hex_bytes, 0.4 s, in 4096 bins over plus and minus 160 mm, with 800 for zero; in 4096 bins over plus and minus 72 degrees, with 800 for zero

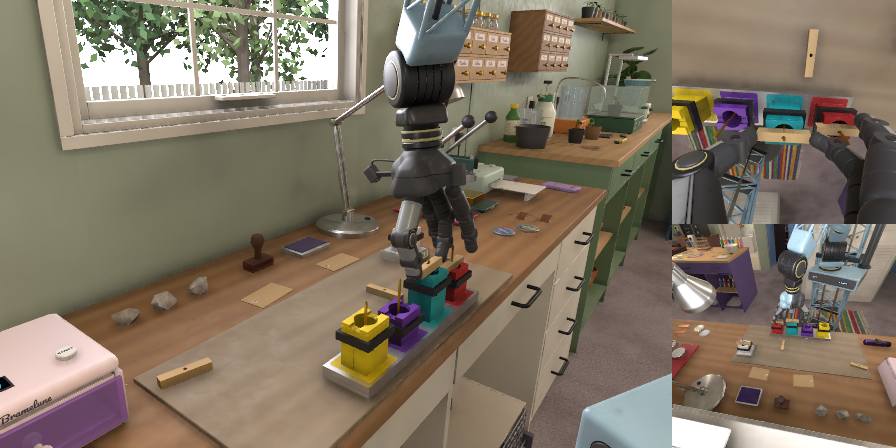R 150 292 703, 11 99 -8, 61 0 80, 68, tips 0 -47 174, 30 99 174, 0 44 175, -30 99 174. Camera 415, 0 32 95, 100 -1 0

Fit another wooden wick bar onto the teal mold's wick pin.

7E27FC8358038D1800A798007F47F680080080080081D803800800800
